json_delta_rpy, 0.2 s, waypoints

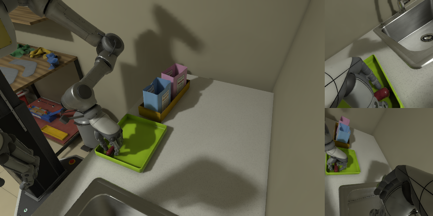R 579 -240 271, 0 0 -100, 70 71 0, 31, tips 15 27 134, 25 74 136, 6 74 135, -11 75 132. L 554 31 20, 0 -7 -100, -100 1 0, 17, tips 15 -27 134, 16 -74 135, 7 -47 80, -11 -44 71. Base. Camera 929 -298 607, -33 69 -64, 91 42 -1

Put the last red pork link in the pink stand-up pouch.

{"right": {"position": {"x": 0.1, "y": 0.0, "z": 0.0}, "thumb": {"thumb_x": -0.2, "thumb_y": 0.3, "thumb_z": 0.0}, "index": {"index_x": 0.0, "index_y": 0.1, "index_z": 0.0}, "middle": {"middle_x": 0.0, "middle_y": -0.4, "middle_z": 0.0}, "ring": {"ring_x": 0.0, "ring_y": -0.4, "ring_z": 0.0}}, "left": {"position": {"x": -0.2, "y": 0.2, "z": -0.7}, "rotation": {"roll": 0.0, "pitch": 0.1, "yaw": 0.0}, "grip": 0.13, "thumb": {"thumb_x": 0.5, "thumb_y": -3.5, "thumb_z": 0.0}, "index": {"index_x": 0.0, "index_y": 3.5, "index_z": 0.0}, "middle": {"middle_x": -0.1, "middle_y": 0.0, "middle_z": -0.6}, "ring": {"ring_x": 0.0, "ring_y": 0.0, "ring_z": -0.4}}, "base": {"forward": 0.0, "left": 0.1, "turn_left": 0.0}}
